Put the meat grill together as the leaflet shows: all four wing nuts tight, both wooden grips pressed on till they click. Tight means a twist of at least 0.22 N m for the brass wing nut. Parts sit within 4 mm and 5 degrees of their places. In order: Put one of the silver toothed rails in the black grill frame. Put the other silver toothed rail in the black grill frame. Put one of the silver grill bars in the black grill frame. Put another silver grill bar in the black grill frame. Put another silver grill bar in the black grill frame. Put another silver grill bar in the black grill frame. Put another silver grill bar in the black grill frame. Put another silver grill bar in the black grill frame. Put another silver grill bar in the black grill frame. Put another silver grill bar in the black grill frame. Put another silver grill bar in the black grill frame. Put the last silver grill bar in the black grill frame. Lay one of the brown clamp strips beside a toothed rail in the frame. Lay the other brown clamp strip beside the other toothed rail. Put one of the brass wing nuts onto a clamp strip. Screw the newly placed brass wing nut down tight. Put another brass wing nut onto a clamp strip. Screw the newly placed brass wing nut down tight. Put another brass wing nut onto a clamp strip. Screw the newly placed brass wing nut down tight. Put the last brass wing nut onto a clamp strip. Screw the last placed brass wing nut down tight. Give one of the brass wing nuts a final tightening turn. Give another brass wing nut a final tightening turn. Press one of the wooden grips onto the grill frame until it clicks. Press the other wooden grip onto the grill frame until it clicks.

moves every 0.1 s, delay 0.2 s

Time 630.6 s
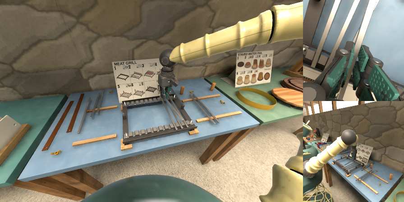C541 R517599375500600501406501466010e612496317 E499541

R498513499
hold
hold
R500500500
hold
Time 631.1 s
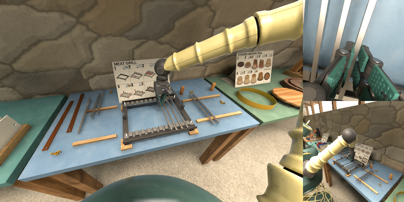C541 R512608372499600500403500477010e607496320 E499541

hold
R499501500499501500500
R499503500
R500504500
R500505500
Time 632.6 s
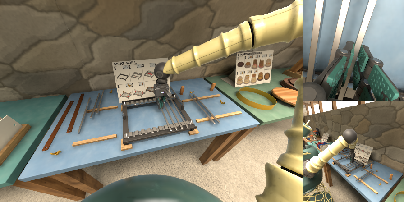C541 R512613372500600500403500478010e605497322 E499541

hold
R500493500e504501498
R500481500e507497493
R511476502500500500513e514496488
R528481507e526501484
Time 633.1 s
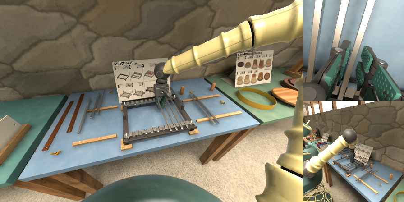C541 R512611372500600500402500478021e606496321 E499541

R543490512e534507483
R549497514e536511483
R549499513e535513483
R549500513e533513483
R550500514e531513483
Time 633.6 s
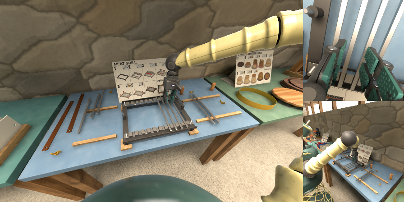C541 R531604377499600500402499478034e624500311 E499541

R551500514e530514483
R551500513e528514483
R550500513500499499500e526514484
R550500513e524514484
R549500514e521514485
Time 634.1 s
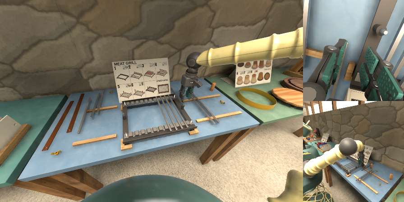C541 R560604385499600500402499478034e641509302 E499541

R540503511e516513489
R525509507
R512509504
R503505501
hold
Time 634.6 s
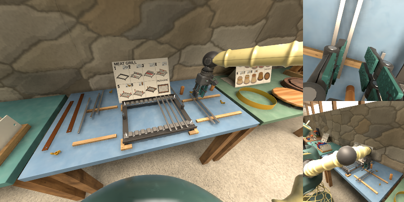C541 R580606391499600500403499477034e649515297 E499541

hold
hold
R500508500500500500494
R501517499
R501524499
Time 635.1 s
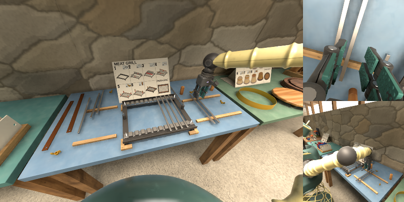C541 R581607391500600500403500477034e649515297 E499541

R500525500e502509507
R500521500e502509506
R500516500e501506505
R500510500
R499506500
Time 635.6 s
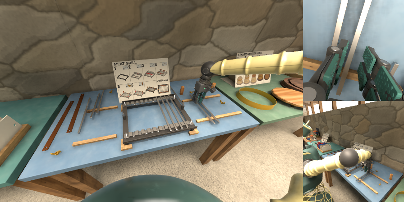C541 R581620391500600500403500477028e649519301 E499541

hold
hold
R500499499500501500472
hold
hold
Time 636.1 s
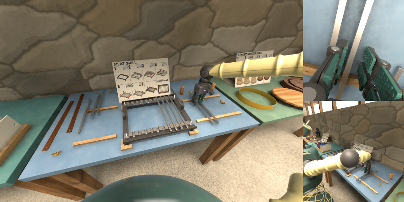C541 R581622391500600500403500478028e649520301 E499541

hold
hold
hold
R499487500
R498473500
R494459499e499488490
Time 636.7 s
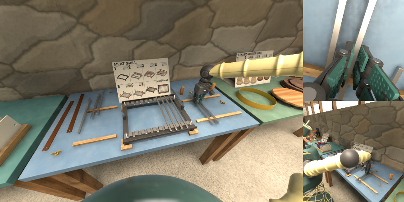C541 R581621390499600500402500478010e649519300 E499541

R488452497e496485490
R476458494e489481496
R463468490e483479503
R454482488e479481510
R450493487e476483514
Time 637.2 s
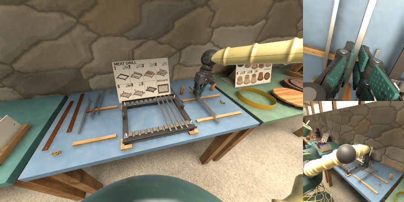C541 R571599388500600501402500478010e645510297 E499541

R449498487e474484516
R449499486e473485517
R448499486e471486517
R449499486e469486517
R448499486e467487517
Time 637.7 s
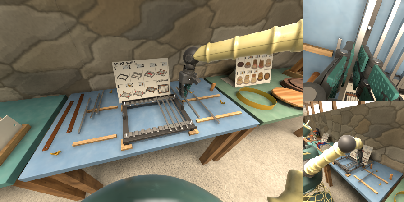C541 R543598380500600500402500478010e630501306 E499541

R448499486e466487517
R448500486e464488517
R450502487e464490517
R454509488e465494518
R462518490e468499518
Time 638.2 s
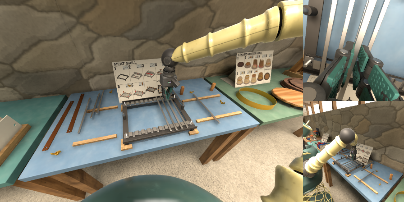C541 R515598373500600500402500478010e610493315 E499541

R477523494e479504515
R491522497
R498513499
hold
hold
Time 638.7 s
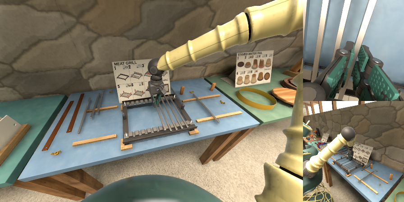C541 R504608370500600500402500478010e599493321 E499541

hold
R501501500499499500500
R500503500
R500504500
R500504500
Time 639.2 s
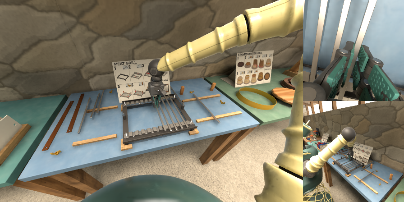C541 R504609370499600500403499477010e599494323 E499541

R500505500
R500506500
R499505500
R499503499
hold
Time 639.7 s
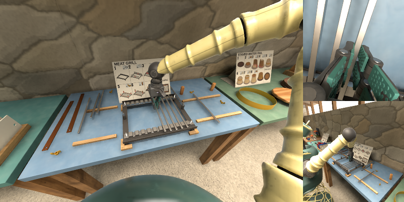C541 R504612370500600499403499477010e598495324 E499541

hold
hold
R500500500500500500511
hold
hold
hold
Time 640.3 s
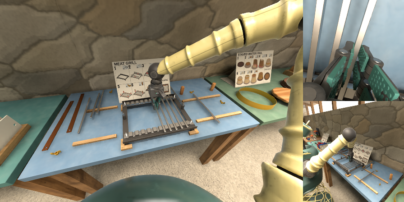C541 R504613370500600500403499477021e598495324 E499541

R501493500e504500498
R503480501e508496493
R515476504500500500513e518496487
R533483509e531502484
R547492514e538508483
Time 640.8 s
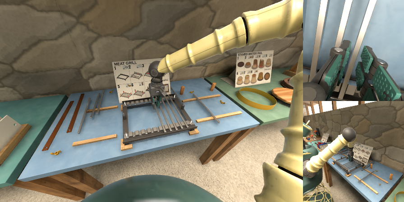C541 R505609370500600500403499477021e600494322 E499541

R552497515e540511483
R552499515e538513484
R552500515e535513483
R553500515e534513483
R552500514e532514483
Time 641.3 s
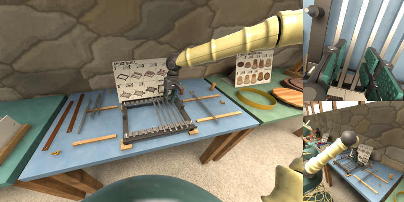C541 R532604378499600500403499477034e624500311 E499541

R552500515e530514483
R552500515e527514483
R552500515e526514483
R552500515e524515484
R552500515e522514485
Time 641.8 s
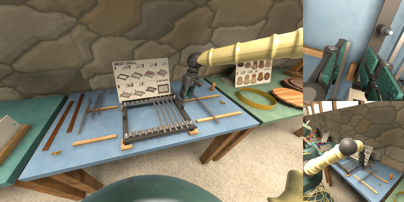C541 R561604386499600500403499477034e641509302 E499541

R551500515e520514486
R543503513e515512490
R527509508e509509496
R513509504
R504504502
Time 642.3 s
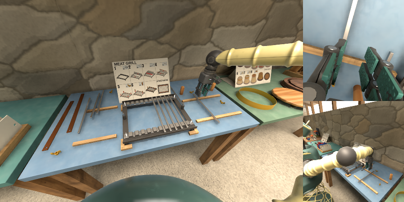C541 R587605394499600500403499477034e650517296 E499541

R500501500
hold
hold
R500508497
R501517495501501500500
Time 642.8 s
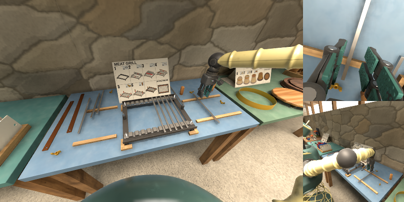C541 R590607395499600500403499477034e651517296 E499541

R501523496
R500525497e502510505
R499521498e502509505
R499516499e500506505
R499510500e499503504
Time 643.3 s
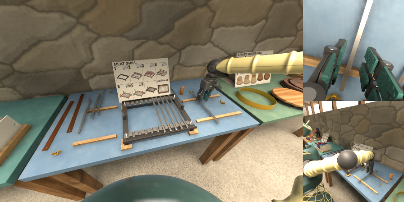C541 R590618393500600500402500478034e652521297 E499541

R500506500e500503502
R500502500
hold
R499499500500500500466
hold
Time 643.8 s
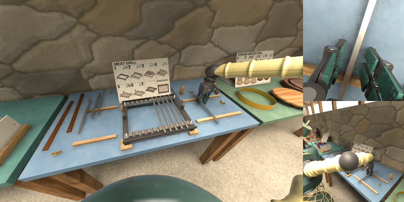C541 R590622393499600501402500478034e652522298 E499541

hold
hold
hold
hold
hold
hold
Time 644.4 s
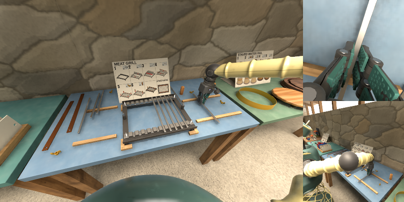C541 R590622393499600501402499478010e652522298 E499541

R500487500
R499472499
R493457498e498486491
R485450496e494483492
R472457493e488480498
R460470490e483479505
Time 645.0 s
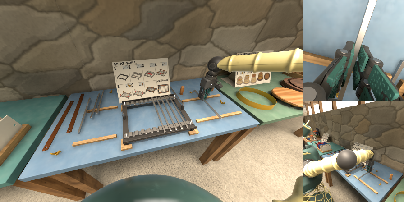C541 R587606392499600501402499478010e651516294 E499541

R451484488e479480511
R447493486e476482515
R446498486e474484517
R446499486e473484517
R446499486e471485518
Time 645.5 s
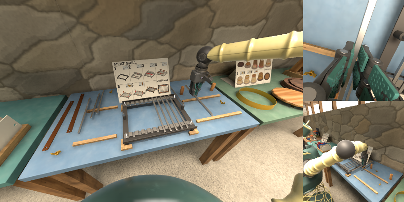C541 R561598385500600501402500478010e639506300 E499541

R446499486e469485518
R445500486e467486519
R446500486e466487518
R446499487e464487518
R447499486e463488517
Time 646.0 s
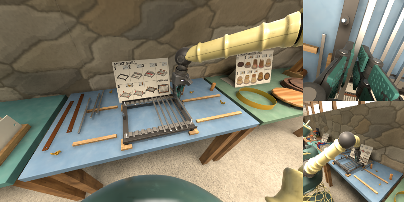C541 R532598378500600501402500478010e622497310 E499541

R446499486e461489517
R447501486e461491516
R452508487e462494517
R459516490e465499518
R474522494e476504516
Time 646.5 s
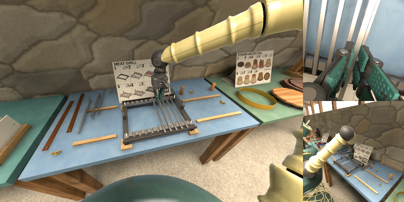C541 R503600370500600501402500478010e600490319 E499541

R489524497e487507512
R498515499e496505507
hold
hold
hold
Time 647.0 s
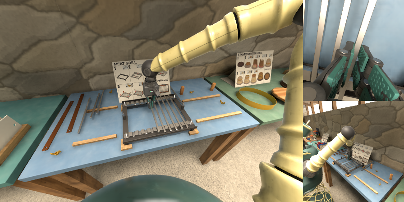C541 R496609368499600500402499478010e592492324 E499541

R500501500
R500503499
R500505499
R500505500
R500505500499499500500
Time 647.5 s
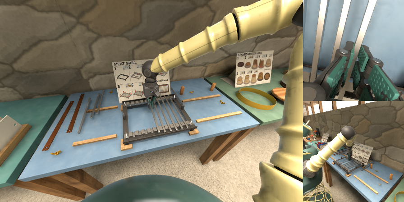C541 R497610368499600500402499478010e592492324 E499541

R500506500
R500505500
R499503500
hold
hold
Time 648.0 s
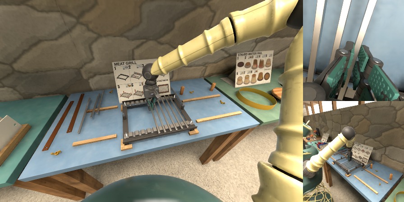C541 R497613368499600500403499477010e591494326 E499541

hold
R500500499500500500511
hold
hold
hold
R499494500
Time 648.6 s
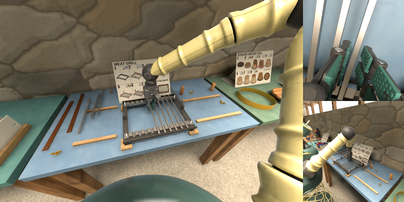C541 R497613368499600500403499477021e591493326 E499541

R499482500e505496494
R505471502500500500513e512494488
R515465505e520493483
R527471510e527497484
R538485514e533504487
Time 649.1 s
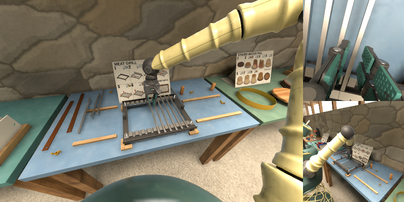C541 R499602369499600500403499477034e596491321 E499541

R544497518e534510490
R546500522e531513492
R542499527e526513495
R536500533e518513500
R530501540e509514506
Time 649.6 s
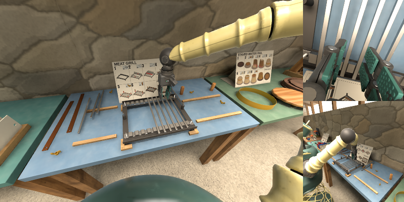C541 R522598381499600500403499477034e614496315 E499541

R524501544e501514512
R519500546e496513515
R517500547e493513517
R516500547e491513518
R516500548e489514519
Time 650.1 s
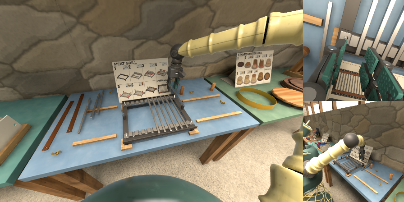C541 R536598405499600499403498477034e616504321 E499541

R516501548e488515519
R516502548e487516520
R514509542e487518520
R510522531e490519518
R505529518e494517514
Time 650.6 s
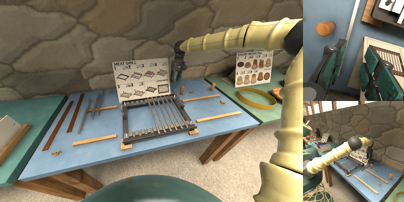C541 R545599430499600499403498477034e610513332 E499541

R501527508e498512509
R499518502e499507505
R498508499e500502501
R499501499
hold
